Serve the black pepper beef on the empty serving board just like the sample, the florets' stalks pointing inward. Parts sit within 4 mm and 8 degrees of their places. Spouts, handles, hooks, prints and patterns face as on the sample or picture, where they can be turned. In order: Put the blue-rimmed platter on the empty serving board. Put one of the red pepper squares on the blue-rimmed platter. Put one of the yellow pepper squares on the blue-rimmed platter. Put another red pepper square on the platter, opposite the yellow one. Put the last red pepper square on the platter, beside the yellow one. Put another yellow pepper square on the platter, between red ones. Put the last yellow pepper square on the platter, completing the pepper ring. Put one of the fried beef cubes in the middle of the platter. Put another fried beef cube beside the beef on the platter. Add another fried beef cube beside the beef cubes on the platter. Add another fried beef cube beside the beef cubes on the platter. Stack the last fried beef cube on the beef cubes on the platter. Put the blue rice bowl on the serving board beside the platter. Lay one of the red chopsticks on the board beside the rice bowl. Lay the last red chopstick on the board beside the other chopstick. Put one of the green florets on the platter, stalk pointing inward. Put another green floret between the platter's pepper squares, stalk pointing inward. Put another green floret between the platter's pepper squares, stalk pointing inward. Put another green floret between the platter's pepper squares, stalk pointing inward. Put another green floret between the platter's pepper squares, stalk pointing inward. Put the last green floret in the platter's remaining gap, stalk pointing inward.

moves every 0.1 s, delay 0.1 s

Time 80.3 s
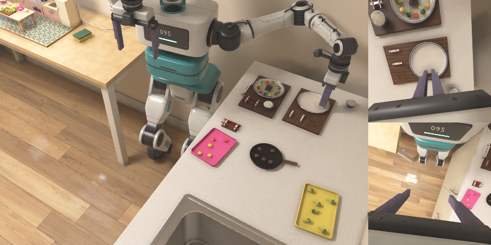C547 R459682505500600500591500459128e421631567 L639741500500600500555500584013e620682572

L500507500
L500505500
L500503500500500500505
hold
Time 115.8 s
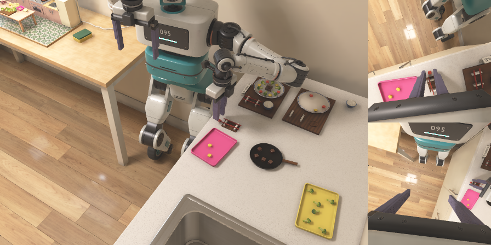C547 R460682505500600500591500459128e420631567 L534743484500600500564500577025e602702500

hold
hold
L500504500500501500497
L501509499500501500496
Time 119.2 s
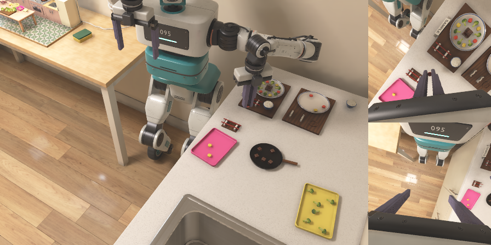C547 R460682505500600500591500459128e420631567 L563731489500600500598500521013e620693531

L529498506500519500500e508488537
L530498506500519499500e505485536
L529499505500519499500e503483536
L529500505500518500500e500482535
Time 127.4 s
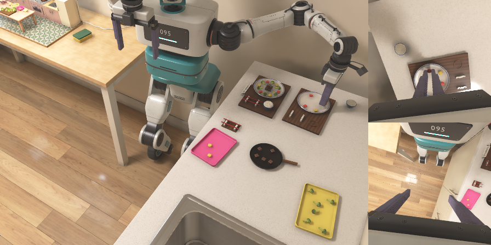C547 R459682505500600500591500459128e420631567 L639738500500600499444499417013e620682572

L500506500
L500507500
hold
hold
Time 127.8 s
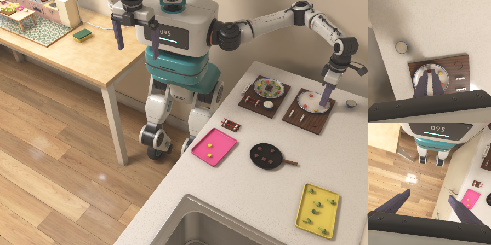C547 R460682505500600500591500459128e420631567 L639740500500600500445500416013e620682572

L500503500
L500507500
L500508500500499500500
L500507499
L500505500
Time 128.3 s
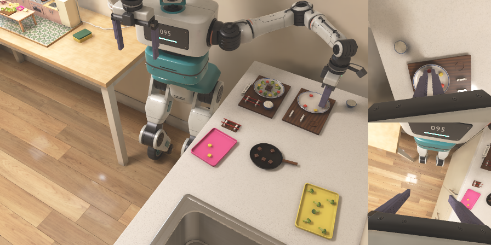C547 R460682505500600500591500459128e420631567 L639743500500600500446500416013e620683572

L500503500500501500510
L500501500500500500504
hold
hold
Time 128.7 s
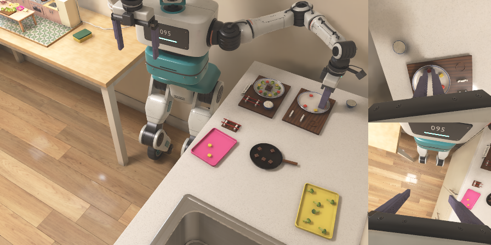C547 R460682505500600500591500459128e420631567 L639744500500600500446500416023e620683572

L500500500500500500497
hold
hold
L500494500
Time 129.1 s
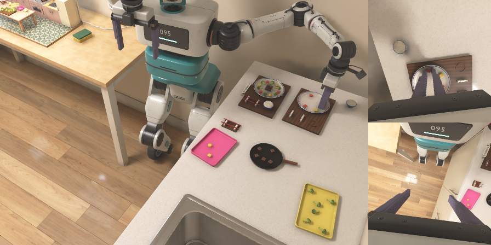C547 R460682505500600500591500459128e420631567 L639744500500600500446500416020e620683572

L498488499500501500505
L487487495
L475488488
L464490482
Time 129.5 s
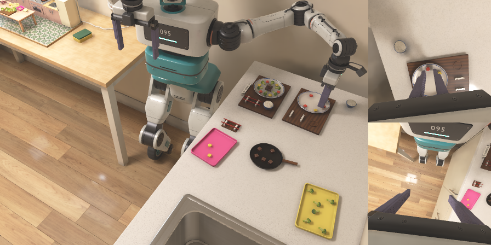C547 R460682505500600500591500459128e420631567 L635739498500600500445500416025e621681571

L457493479500500500500
L454495478
L453496478
L453497478
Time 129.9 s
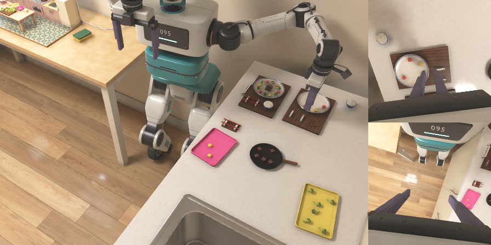C547 R460682505500600500591500459128e420631567 L616736489501600500445500416025e622681561

L453498478500501501500
L453498477e502510462
L453498477
L453498478
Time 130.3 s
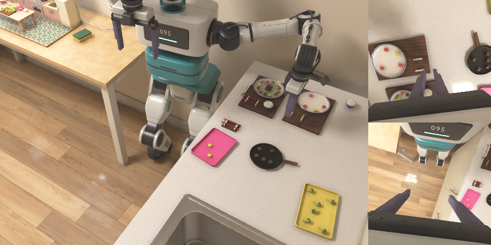C547 R460682505500600500591500459128e420631567 L595735479500600500445500417025e622684545

L453499478500501500500
L453500478
L453500478
L453500478500501501500
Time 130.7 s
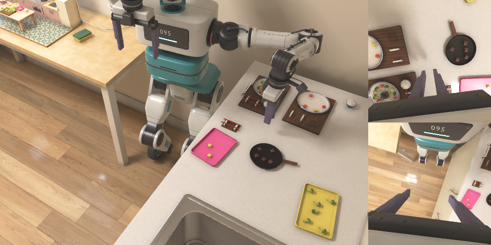C547 R460682505500600500591500459128e420631567 L573735470501600500444501417025e616694521

Re501500500 L453500478e472520450
L452500478e471507456
L452500477499501500500e470498461
L452502478e469494466
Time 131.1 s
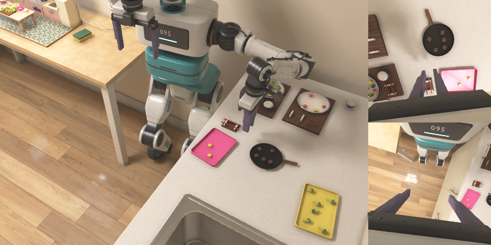C547 R460682505500600500591500459128e421631567 L552734460500600500443501418025e603699501

Re499501499 L454503479e469490471
L457504482e472488477
Re499500500 L461505484e474488481
L470509489e482491488
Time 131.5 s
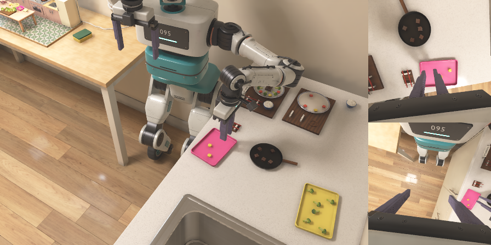C547 R459682505500600500591500459128e420630567 L532736452501600500442501418025e589694490

L479513495e489499493
L488513500e495501497
L495511502e500502500
L498506502e502503501
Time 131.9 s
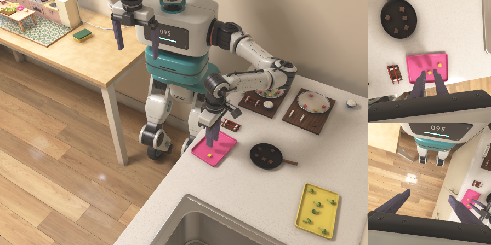C547 R459682505500600500591500459128e420631567 L524741450501600500443500418025e586694488

hold
hold
hold
L500502500500494500497
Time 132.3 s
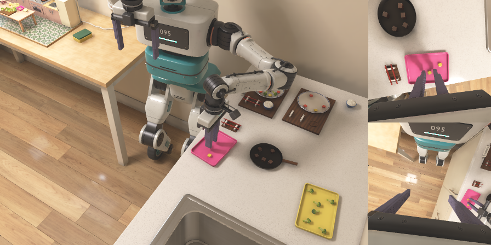C547 R460682505500600500591500459128e420631567 L524742450500600500442500418025e586694488

L501504501500487500496
L501505501500484500500
L500505501500484500500
L500506501500488500500
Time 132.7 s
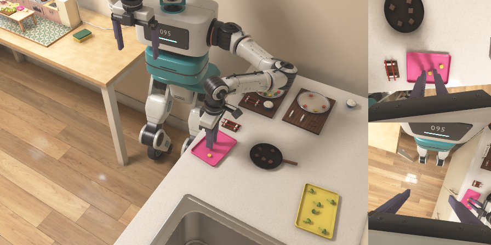C547 R460682505500600500591500459128e420631567 L524744451500600500459500409021e587695488

L500506500500493500500
L500505500
L500504500
hold
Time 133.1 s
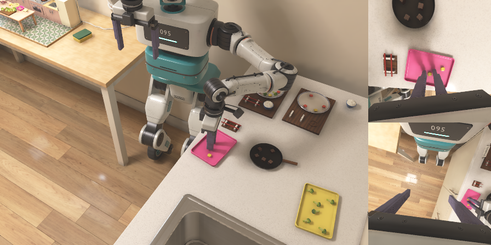C547 R460682505500600500591500459128e420631567 L524746451500600500468500405021e587696488

hold
L500500500500500500497
L500500500500500500496
hold
L500500500500500500497
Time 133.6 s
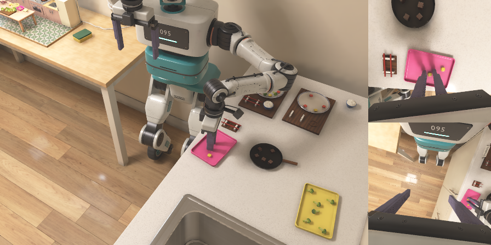C547 R460682505500600500591500459128e420631567 L524747451500600500468500405017e587696488

hold
L500500500500500500497
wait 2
L500499500
L500494501
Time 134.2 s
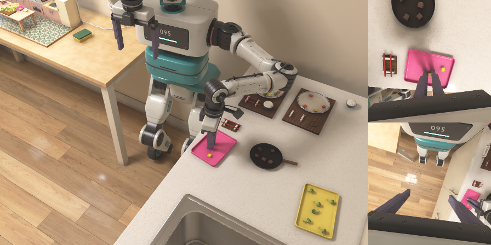C547 R460682505500600500591500459128e420631567 L524746451500600500468500405013e587696488

L502489502
L513487508
L525487515500501500500
L536489521500502500500
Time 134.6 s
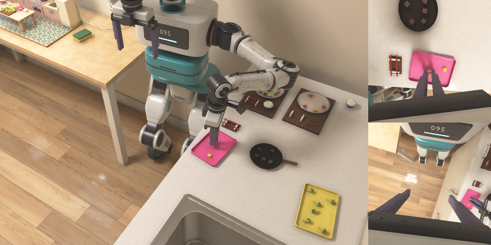C547 R459682505500600500591500459128e420631567 L530741454500600500467500406013e592695492

L542492525500502500500
L544493526500502500500
L544494527501503500500
L544495527501504500500
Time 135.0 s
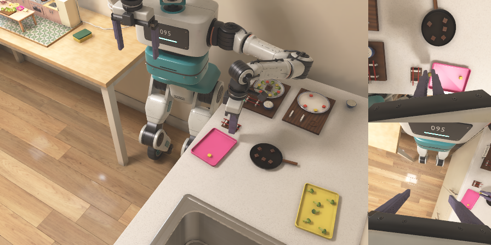C547 R460682505500600500591500459128e420631567 L549738466500600499464499407013e607695507

L545496527501504499500
L545496528501504499500
L544496527501504500500
L544496527501504500500e517506545
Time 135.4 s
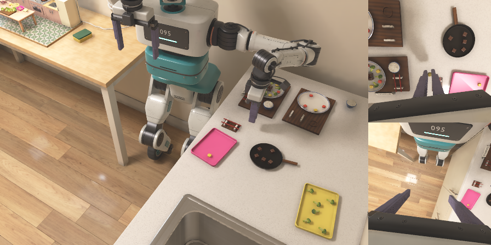C547 R460682505500600500591500459128e420631567 L569736477500600499458499409013e619696527

L545497527501504499500e514506547
L544498527501504500500e509499551
Re499497500 L544498527500505500500e506489555
L545498527500504499500e501481556
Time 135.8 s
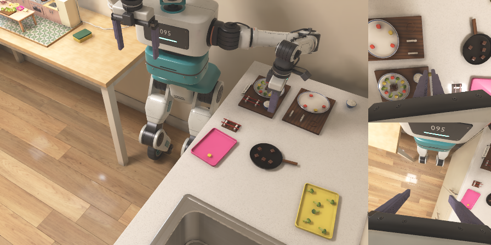C547 R460682505500600500591500459128e420630567 L589735489499600500452499412013e624695550

L545498527500504499500e495476554
L544499527500504499500e491475552
L544499526500503499500e489480543
L541501524500502500500e490491534
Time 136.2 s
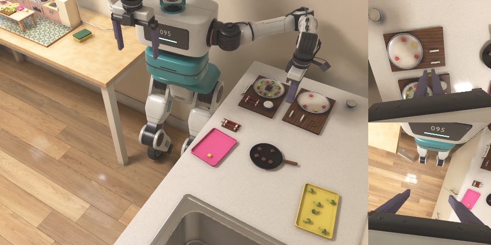C547 R460681505500600500591500459128e420631567 L609734501500600499447500415013e621686573

L537503522500502500500
L530506518
L522508513501501499500
L512510507
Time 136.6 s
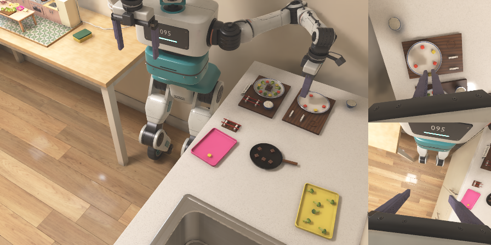C547 R460682505500600500591500459128e420631567 L622737509500600500445500416013e618686582

L503511502
L499507500
hold
hold
